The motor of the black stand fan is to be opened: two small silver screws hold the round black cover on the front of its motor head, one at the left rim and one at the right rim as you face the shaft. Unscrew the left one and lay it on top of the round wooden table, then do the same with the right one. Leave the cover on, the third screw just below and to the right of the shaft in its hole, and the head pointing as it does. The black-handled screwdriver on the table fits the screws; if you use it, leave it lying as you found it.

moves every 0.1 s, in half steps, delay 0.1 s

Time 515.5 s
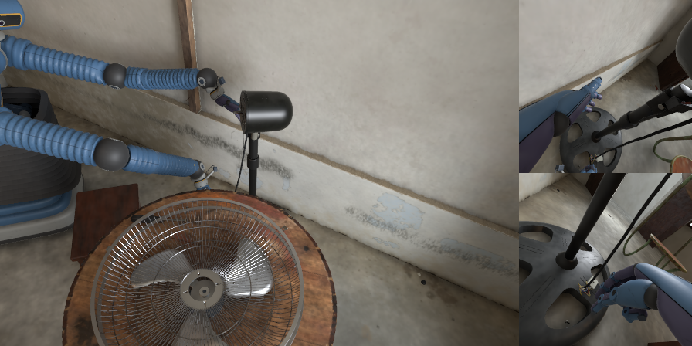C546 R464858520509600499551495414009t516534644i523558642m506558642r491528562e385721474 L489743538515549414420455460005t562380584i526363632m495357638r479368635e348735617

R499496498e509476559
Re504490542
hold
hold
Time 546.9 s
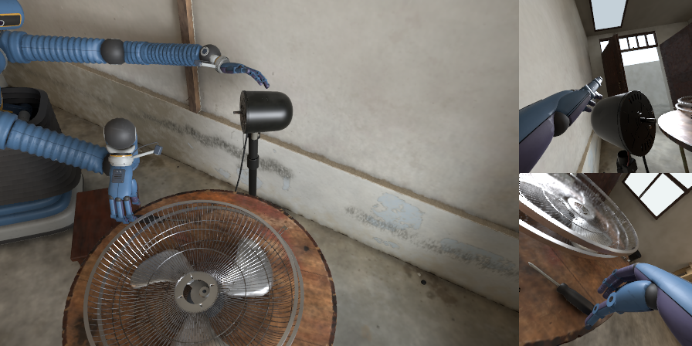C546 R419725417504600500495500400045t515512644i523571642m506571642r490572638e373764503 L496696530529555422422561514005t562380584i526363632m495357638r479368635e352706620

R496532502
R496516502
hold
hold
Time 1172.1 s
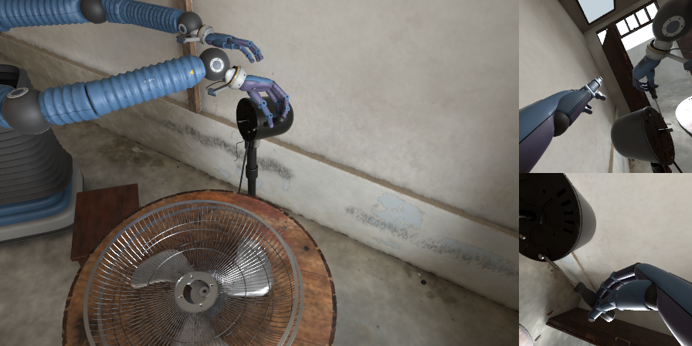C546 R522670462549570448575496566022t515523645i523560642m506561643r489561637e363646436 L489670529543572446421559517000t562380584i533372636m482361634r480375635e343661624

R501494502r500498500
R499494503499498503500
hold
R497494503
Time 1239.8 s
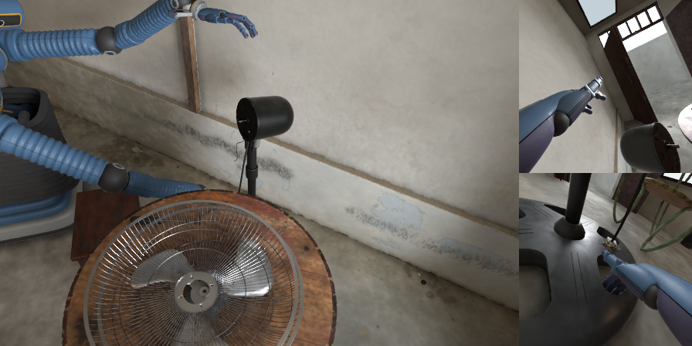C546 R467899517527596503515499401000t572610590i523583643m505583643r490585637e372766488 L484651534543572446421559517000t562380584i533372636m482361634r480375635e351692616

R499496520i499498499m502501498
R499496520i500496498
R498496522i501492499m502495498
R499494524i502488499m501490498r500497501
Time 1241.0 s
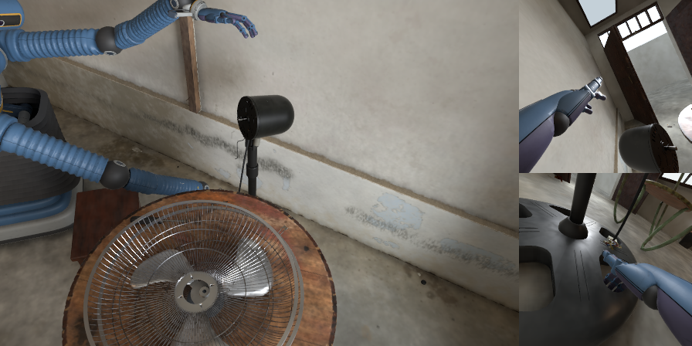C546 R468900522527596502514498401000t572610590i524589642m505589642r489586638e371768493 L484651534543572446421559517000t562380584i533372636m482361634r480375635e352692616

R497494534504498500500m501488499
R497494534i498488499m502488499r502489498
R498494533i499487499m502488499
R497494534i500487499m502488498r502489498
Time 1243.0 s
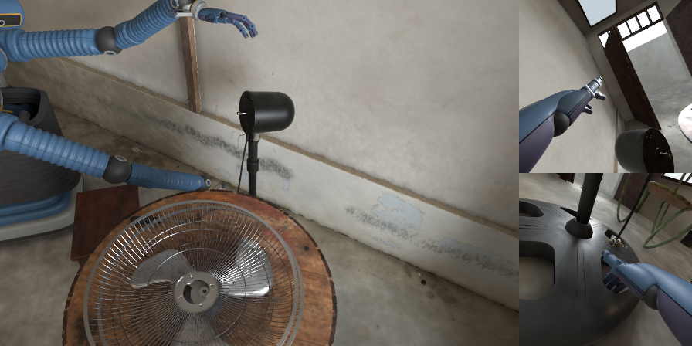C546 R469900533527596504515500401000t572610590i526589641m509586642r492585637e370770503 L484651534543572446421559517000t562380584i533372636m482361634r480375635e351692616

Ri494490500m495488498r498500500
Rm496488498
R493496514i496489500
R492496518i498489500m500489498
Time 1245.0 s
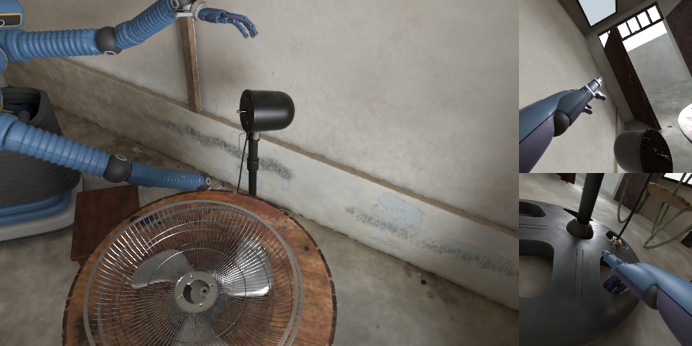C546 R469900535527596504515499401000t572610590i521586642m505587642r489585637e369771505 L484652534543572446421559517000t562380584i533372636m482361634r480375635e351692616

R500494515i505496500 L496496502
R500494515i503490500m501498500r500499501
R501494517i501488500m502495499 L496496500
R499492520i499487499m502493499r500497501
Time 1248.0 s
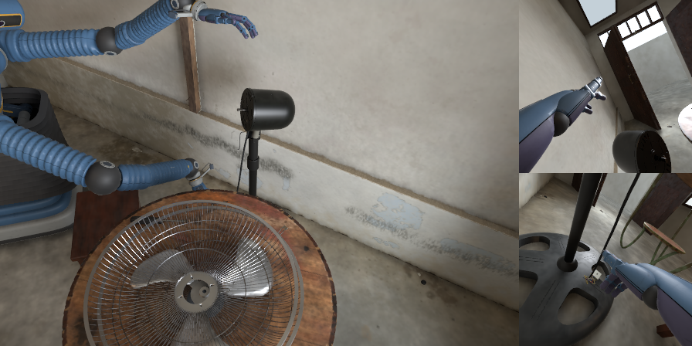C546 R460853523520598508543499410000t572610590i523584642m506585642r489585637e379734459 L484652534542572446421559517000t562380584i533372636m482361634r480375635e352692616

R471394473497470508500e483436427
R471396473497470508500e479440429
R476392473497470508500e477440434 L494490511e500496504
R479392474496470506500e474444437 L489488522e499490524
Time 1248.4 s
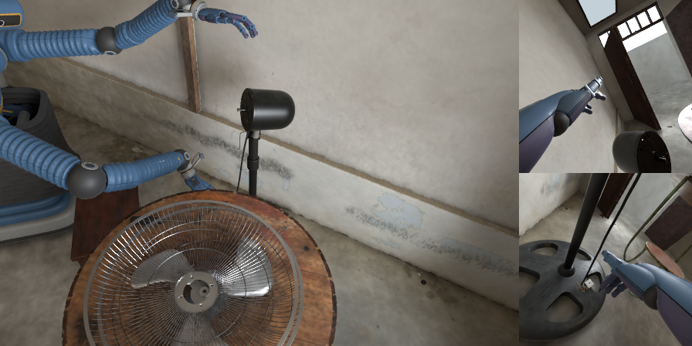C546 R454831517513599510561500421000t572610590i523584642m506585642r489585637e375718442 L484651534542572446421559517000t562380584i533372636m482361634r480375635e351692616

R486390476494472502500e473448444 L486482540e497482545
R493388477494472500500e472450449 L480476551e494478559
R497388477494470500500e472452453 L479476559e491474567
R497392477494470500500e470456454 L479478559e488470565
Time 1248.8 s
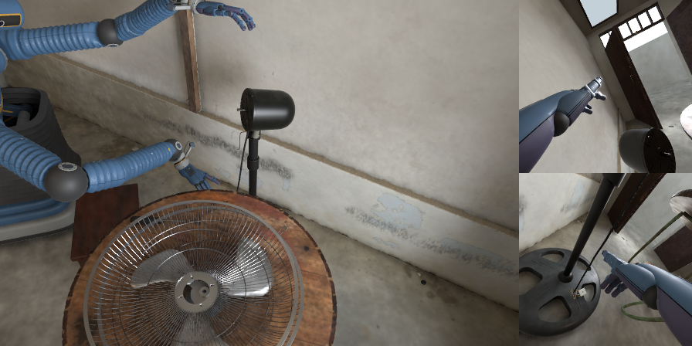C546 R452808512510599508577497436000t572610590i523584642m506585642r489585637e369705428 L481648542543572446421559517000t562380584i533372636m482361634r480375635e351689627

R499390477494472500500e469458456 L482476555e485470558
R497388477494472500500e468462459 L481476549e484472550
R495390478494470500500e466466460 L484484539e491486532
R497388477493470499500e467468462 L489484531e493498516
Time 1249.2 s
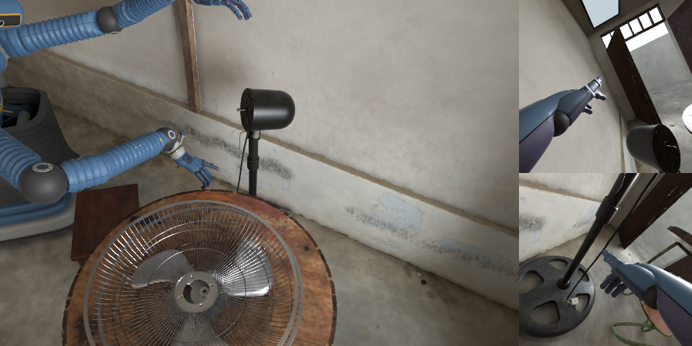C546 R451786506508600505589495454000t572610590i523584642m506585642r489585637e361695418 L478645553543572446421559517000t562380584i533372636m482361634r480375635e347682642

R496390476491472499500e469470467 L492492516
R497390477494472500500e467474466
R498390479494472500500e470476469
R498382479493472499500e470476474 L494488500
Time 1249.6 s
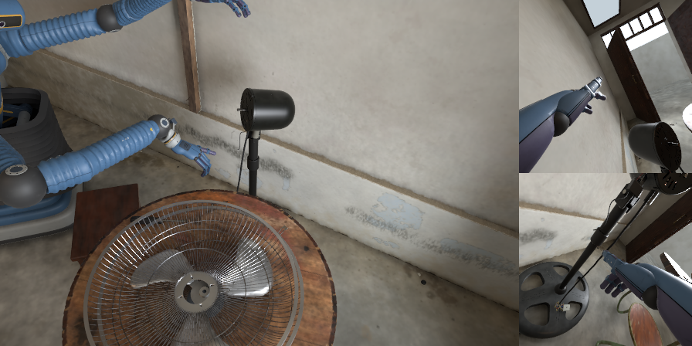C546 R451764501507600501596493475000t572610590i523584642m506585642r489585637e353688409 L478645556542573446421559517000t562380584i533372636m482361634r480375635e346682646

R498388484495474498500e474478478 L494496502
R504392488498478496500e478480483
R508388492500482494500e485482491
R508386494500482494500e489482494
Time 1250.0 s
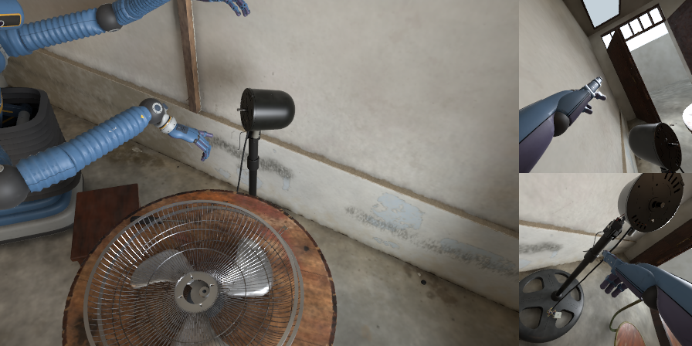C546 R452741498510600500599490493000t572610590i523584642m506585642r489585637e346682403 L477644556542573446421559517000t562380584i533372636m482361634r480375635e346681646

R508386494501482493500e490480496
R507386495501482493500e490480496
R507392495500482494500e494480500
R509388496500482494500e500484504
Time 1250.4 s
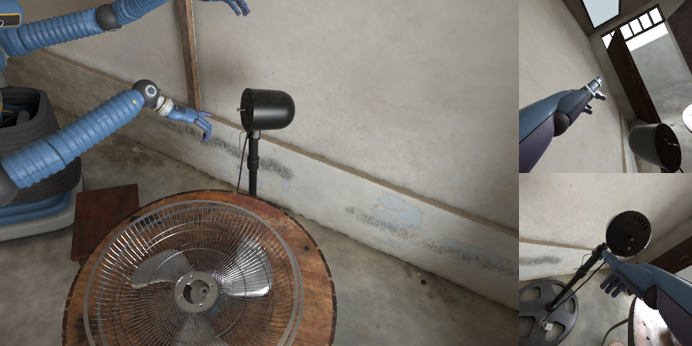C546 R454717497515599502599485506000t572610590i523584642m506585642r489585637e342678401 L477644556542573446421559517000t562380584i533372636m482361634r480375635e346681646

R508386494500482494500e507500506
R508388494501482493500e508496508
R523396503501486493500
R544402517501488493500
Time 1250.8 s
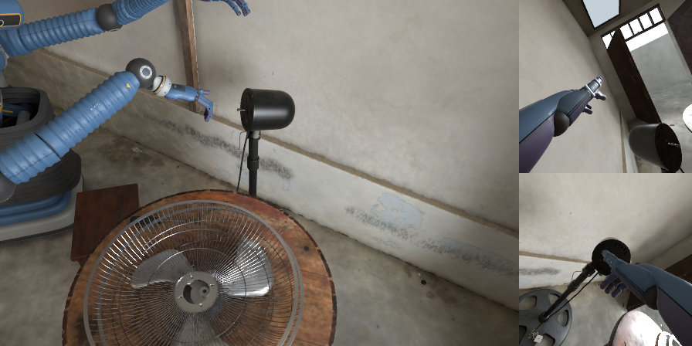C546 R457694496519598504596481519000t572610590i523584642m506585642r489585637e341675401 L477644556543573446421559517000t562380584i533372636m482361634r480375635e346681646

R558414526500490496500
R565418527500492496500e547466561
R563422528502494495500e542466560
R556428525501494493500e538472556
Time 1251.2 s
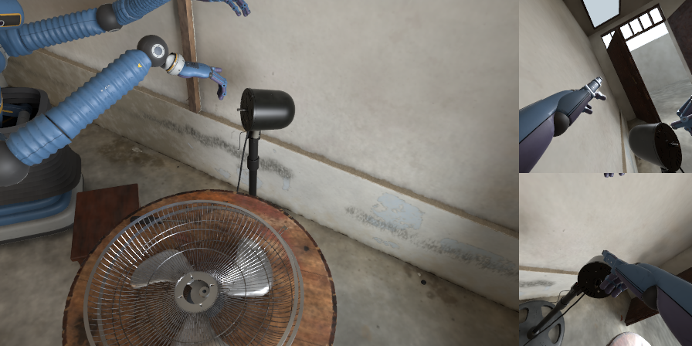C546 R470677501521598506594478525000t572610590i523584642m506585642r489585637e348668410 L477644556542573446421559517000t562380584i533372636m482361634r480375635e346681646

R543442519e532482547
R530458516500496496500e527486539
R519476509
L498498501
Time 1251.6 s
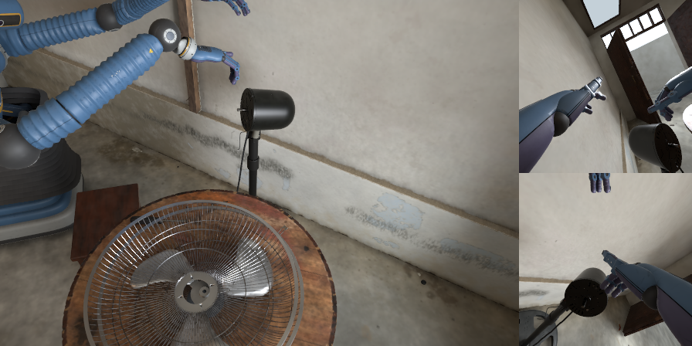C546 R479667504523597508593475528000t572610590i523584642m506585642r489585637e354662420 L477644556543572446421559517000t562380584i533372636m482361634r480375635e346681646

hold
hold
hold
hold
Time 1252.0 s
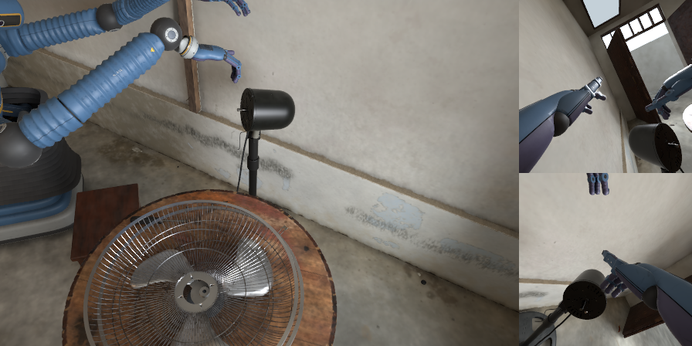C546 R480666505524597508592475528000t572610590i523584642m506585642r489585637e355662421 L477644556543572446421559517000t562380584i533372636m482361634r480375635e346681646

hold
L496496502
hold
hold
R494496502
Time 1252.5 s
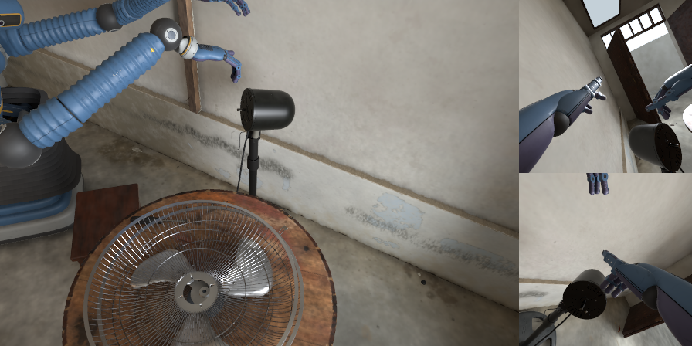C546 R480666504524597508593475528000t572610590i523584642m506585642r489585637e355662420 L477644556543572446421559517000t562380584i533372636m482361634r480375635e346681646

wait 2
R498494501
hold
R512496502500496500500
R529500501500490500500
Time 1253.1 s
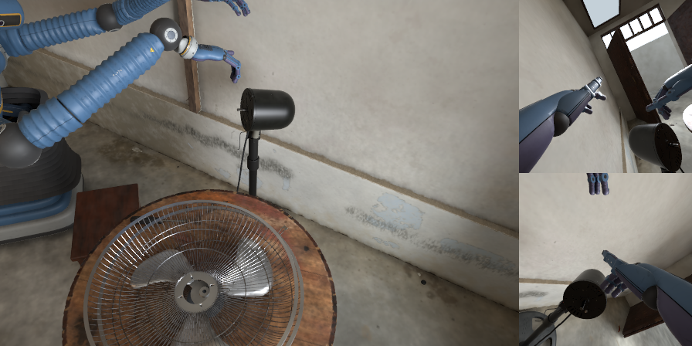C546 R479666504524597508593475528000t572610590i523584642m506585642r489585637e354662420 L477644556543572446421559517000t562380584i533372636m482361634r480375635e346681646

R551504503499484498500
R571506503499478498500
R576510506499478498500e547516563
R568518507499482498500e547518563
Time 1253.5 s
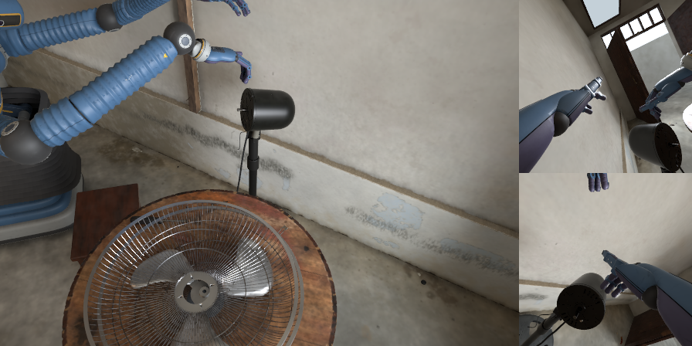C546 R490668505523597510589475539000t572610590i523584642m506585642r489585637e360664427 L477644556543573446421559517000t562380584i533372636m482361634r480375635e346681646

R551524507499488498500e535520548
R535532507
R523528508
R516524507
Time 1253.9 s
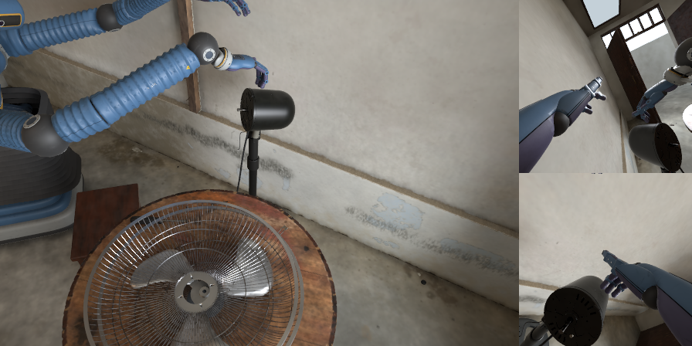C546 R502674506522597512584475547000t572610590i523584642m506585642r489585637e366666436 L477644556543572446421559517000t562380584i533372636m482361634r480375635e346681646

R506512504 L498496501
hold
R496494502
hold
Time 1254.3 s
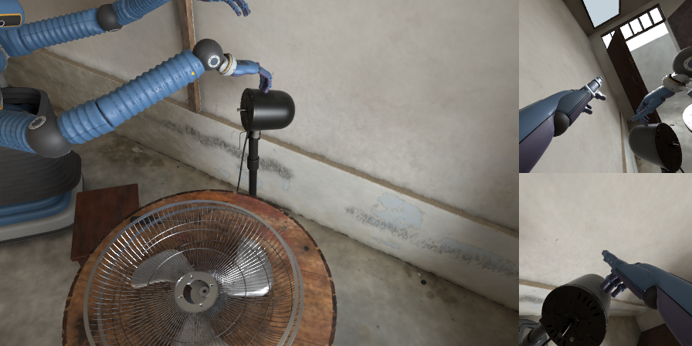C546 R504678506522597512585475547000t572610590i523584642m506585642r489585637e368668437 L477644556543573446421559517000t562380584i533372636m482361634r480375635e346681646

L496498502
hold
hold
R497494503
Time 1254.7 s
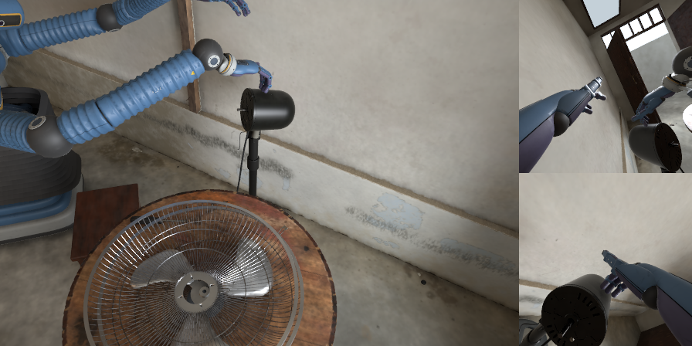C546 R504678506523597512585474547000t572610590i523584642m506585642r489585637e368668437 L477644556543572446421559517000t562380584i533372636m482361634r480375635e346681646

hold
R498494505
hold
hold
hold
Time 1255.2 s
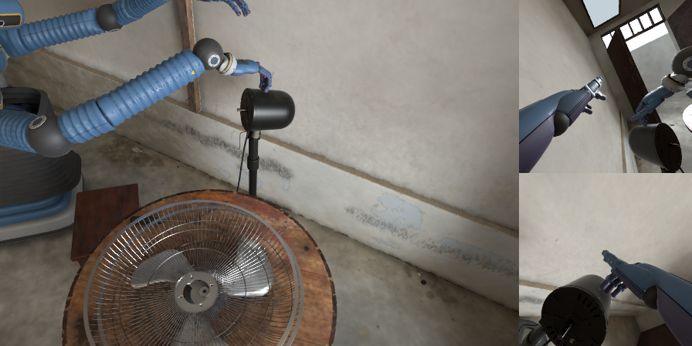C546 R505678507523597512585474547000t572610590i523584642m506585642r489585637e368668437 L477644556543572446421559517000t562380584i533372636m482361634r480375635e346681646

R496496502
R497502503
R497506503
R498506501
R497504499
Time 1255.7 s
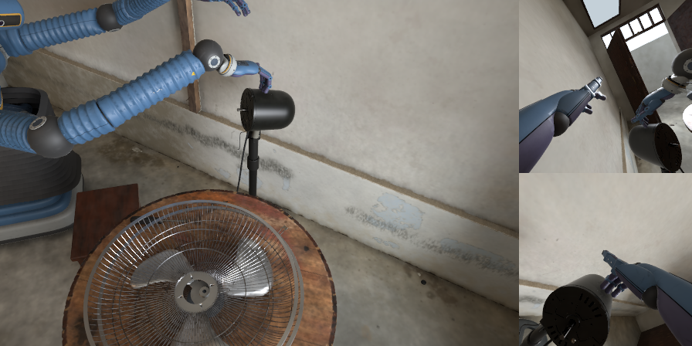C546 R504679507523597512585474547000t572610590i523584642m506585642r489585637e368669437 L477644556543572446421559517000t562380584i533372636m482361634r480375635e346681646

R496504502
R496506502
R498508501m500499500
R498510501m501498501
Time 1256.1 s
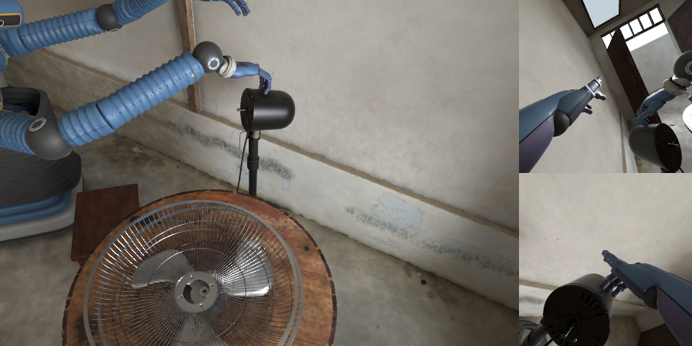C546 R504680507523596512584474547000t572610590i523584642m506586641r489585637e368670436 L477644556543572446421559517000t562380584i533372636m482361634r480375635e346681646

R497510497i501500500m501496502
R493512494499500503500m501495503
R491512493
R491514493i500498501
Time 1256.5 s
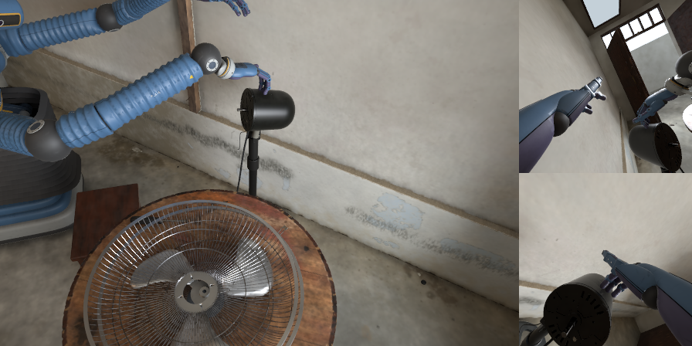C546 R504680507525596513584472546000t572610590i524585642m507589643r489585637e367670435 L477644556543572446421559517000t562380584i533372636m482361634r480375635e346681646

R493514494i499497501m500490500
R492514492i499495501m499487498
R492512490i498493500
R491512489i498490499
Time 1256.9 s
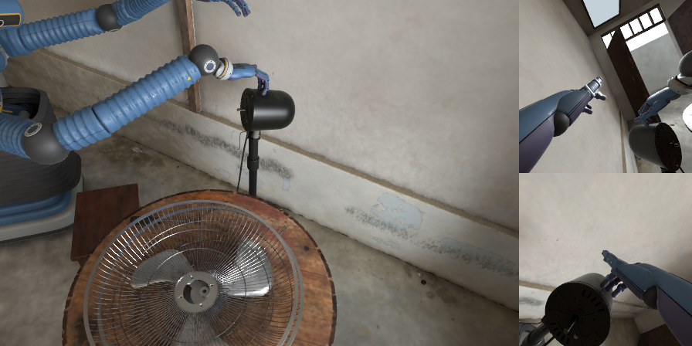C546 R503680506525596514584471547000t572610590i524588643m506591643r489585637e366671433 L477644556542572446421559517000t562380584i533372636m482361634r480375635e346681646

R491512489i497489499
R488512487i497487499
R488512487 L496494502
R491512489i498487499
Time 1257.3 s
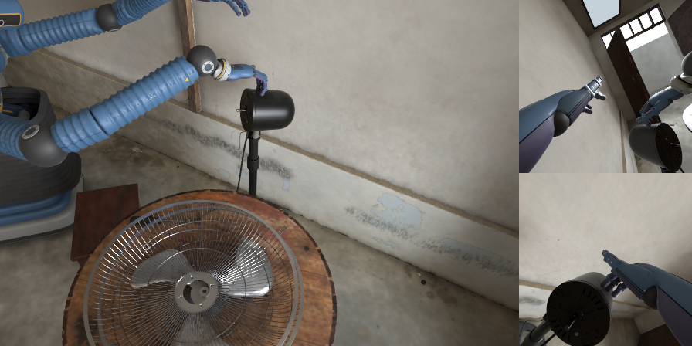C546 R501680505525596514584471547000t572610590i523589643m505590642r489585637e365672431 L477644556542572446421559517000t562380584i533372636m482361634r480375635e346681646

R494512492m500488499
Ri499487499m500488498
Ri499487499
hold
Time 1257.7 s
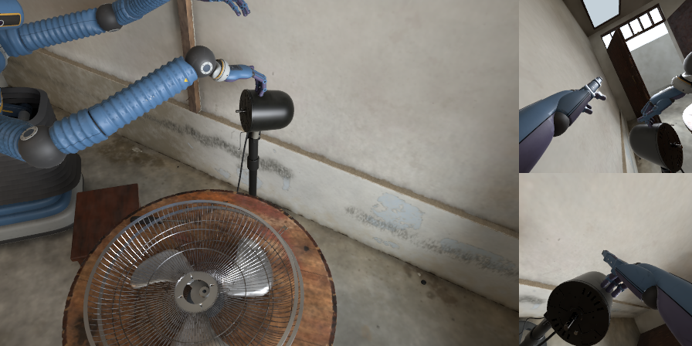C546 R500680504525596514584471547000t572610590i523588643m505587641r489585637e365672430 L477644556542572446421559517000t562380584i533372636m482361634r480375635e346681646

Rm499490499
Rm499490499 L498494501
Rm500489498
R498514494i498487499m500490499
R496518495
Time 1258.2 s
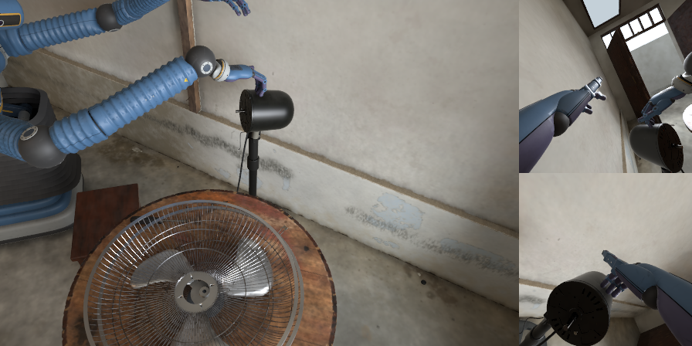C546 R501680504525596514584471547000t572610590i524588642m505583640r489585637e365672430 L477644556543572446421559517000t562380584i533372636m482361634r480375635e346681646

R496520495
R498522496
R498522494
R495522493i498487499
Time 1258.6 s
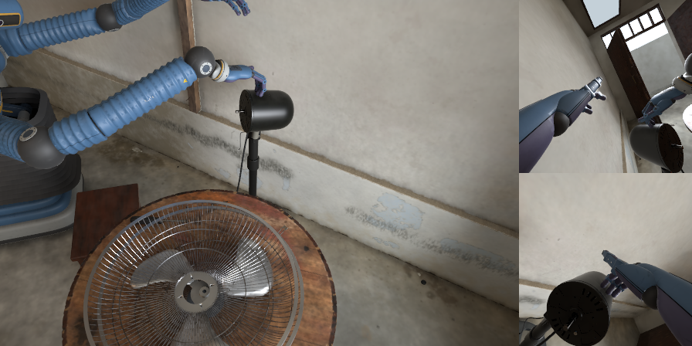C546 R500680504526596514583471547000t572610590i523587642m504582639r489585637e365672429 L477644556543572446421559517000t562380584i533372636m482361634r480375635e346681646

R494524490
R492524490
R492524490 L496496502
R494524490i499487499
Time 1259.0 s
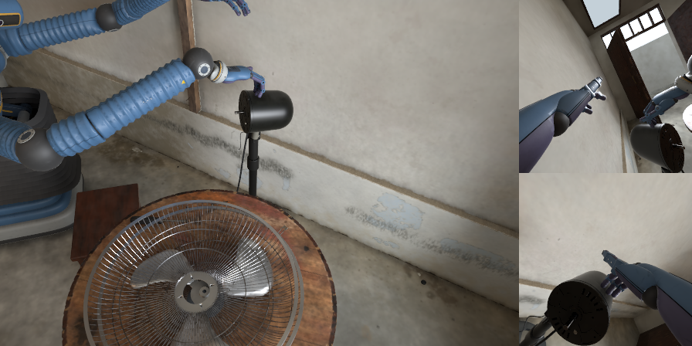C546 R499680503526595514583470546000t572610590i523588642m504582639r489585637e364673428 L477644556543572446421559517000t562380584i533372636m482361634r480375635e346681646

R494524490
R494524490i499488499 L498496501
R492522492
R492524492i499490500
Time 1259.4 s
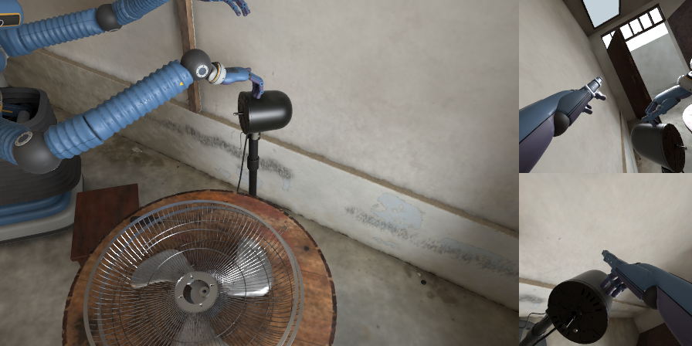C546 R498681501526595515583470546000t572610590i523587641m504581639r489585637e363673426 L477644556543572446421559517000t562380584i533372636m482361634r480375635e346681646

R492522490i499491501
R492522490i499492501
R495524493i499493502
hold
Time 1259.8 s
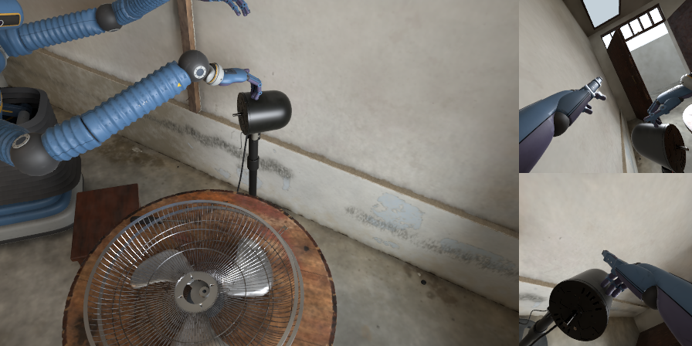C546 R497681500526595515583470546000t572610590i524589642m504581639r489585637e362674424 L477644556543572446421559517000t562380584i533372636m482361634r480375635e346681646

Ri498491501
Ri498488500
Ri498487499
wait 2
R500508496i498487499
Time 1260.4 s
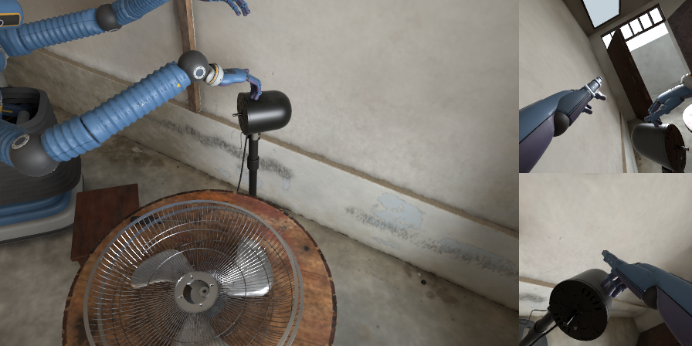C546 R496681500526595515583470546000t572610590i524589642m504579639r489585637e362674424 L477644556543572446421559517000t562380584i533372636m482361634r480375635e346681646

R502492495495502509500
R506478493498512510500i497487499
R510468492502522510500i498489499
R512470493504530509500i500499501
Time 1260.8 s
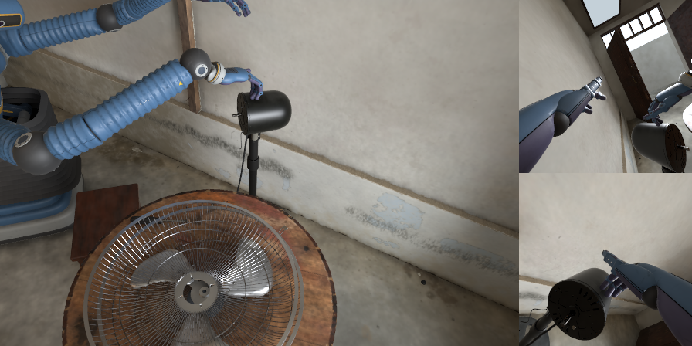C546 R498680499523596513586473544000t572610590i522579641m505575639r489585637e362673426 L478644556542573446421559517000t562380584i533372636m482361634r480375635e346681646

R514482497506534508500i501507501e513478531
R517494495508536510500i502509501e513480531
R519498494508536510500
R519496494508534508500i501503500
